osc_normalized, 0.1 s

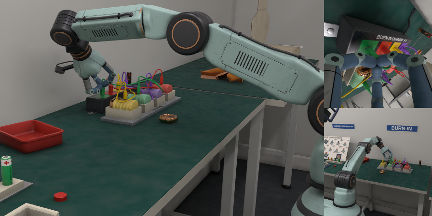R 657 -114 78, -3 -67 -74, -4 -74 67, 2, tips 0 -11 131, 7 2 134, -8 2 133. Base. Camera -85 1070 381, 40 -88 -26, -91 -42 3

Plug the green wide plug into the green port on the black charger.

[-0.001, 0.001, -0.020, 0.000, 0.000, 0.000, 1.00, 0.000, 0.000, 0.000, 0.000, 0.000, 0.000, 0.000, 0.000, 0.000, 0.000, 0.000, 0.000]
